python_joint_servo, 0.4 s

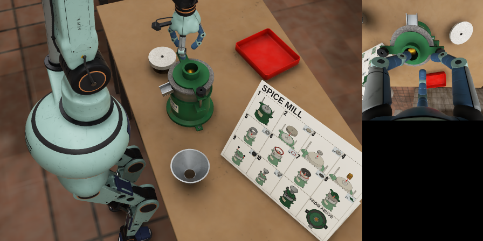R joints -8 -10 131 -2 51 -50, 288 35 273, 0 -1 -100, 51 86 -1, 45, tips 0 -35 146, 24 14 146, -24 14 146. Torso joints 269. Base. Camera -63 -894 1275, 20 54 -82, 94 -34 0
arm.servo_j([-0.133, -0.180, 2.282, -0.040, 0.898, -0.881])
arm.gripper.move(0.045)
arm.move_thumb(0.000, -0.035, 0.146)
arm.move_index(0.024, 0.014, 0.146)
arm.move_middle(-0.024, 0.014, 0.146)
torso.move(0.269)
base.move(0.000, 0.000, 0.000)

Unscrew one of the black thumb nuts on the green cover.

arm.servo_j([-0.290, -0.102, 2.256, -0.052, 0.846, -0.717])
arm.gripper.move(0.046)
arm.move_thumb(0.000, -0.031, 0.147)
arm.move_index(0.027, 0.015, 0.147)
arm.move_middle(-0.027, 0.016, 0.147)
